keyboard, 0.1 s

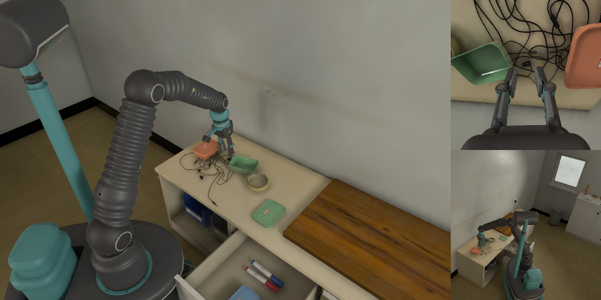R -30 821 1064, 11 99 2, -77 8 64, 30. Camera 1282, -3 61 79, 100 4 0

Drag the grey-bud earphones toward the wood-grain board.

> a3 w6 e4 j1
